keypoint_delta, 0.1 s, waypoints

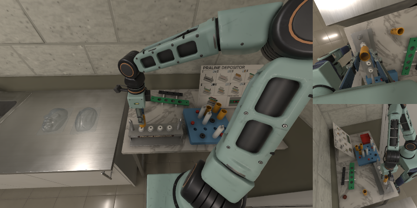R -73 460 333, 1 100 0, -3 0 100, 34. Base. Camera 648, 0 74 68, 100 0 0

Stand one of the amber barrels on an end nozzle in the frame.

R494510498498500507498500491 B500500500
